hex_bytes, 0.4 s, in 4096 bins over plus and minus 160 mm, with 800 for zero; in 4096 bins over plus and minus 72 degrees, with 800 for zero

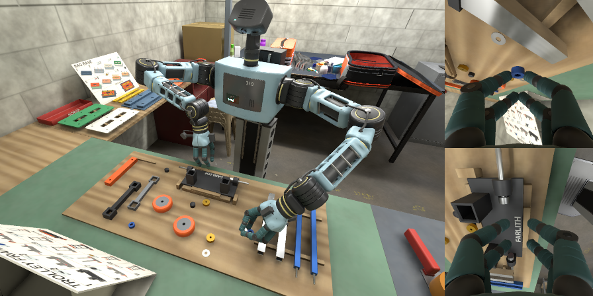R -54 558 682, 13 98 -17, 31 12 94, 24, tips 19 -20 131, 19 20 132, -19 20 131, -19 -20 131. L 91 573 372, -65 76 -1, 22 17 -96, 15, tips 18 14 131, 19 -17 131, -19 -6 130, -19 6 130. Base. Camera 652, 1 58 81, 100 -3 0

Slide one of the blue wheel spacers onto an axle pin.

4EC7E89D37F687D7FAC8780080080080080080080080080080080080094D60D71584C7D745EFFF8007C87E48008417E780084B7DE8007B77DE800800800
